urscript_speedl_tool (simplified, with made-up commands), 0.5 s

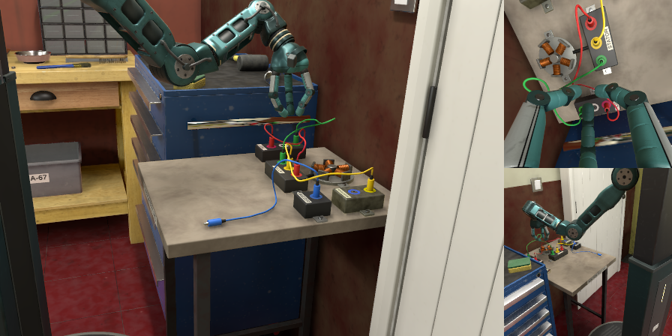R 108 290 1162, 11 98 -15, -86 17 48, 23, tips 0 -19 152, 17 10 153, -17 10 152. Base. Camera 1246, 1 36 93, 100 -3 0

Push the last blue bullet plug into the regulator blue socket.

speedl(in_tool([0.229, -0.038, 0.028, -0.11, 0.38, -0.07]), a=5)
rq_move(216)
set_thumb([0.000, 0.000, 0.000])
set_index([0.000, 0.000, 0.000])
set_middle([0.000, 0.000, 0.000])
set_base([0.000, 0.000, 0.000])
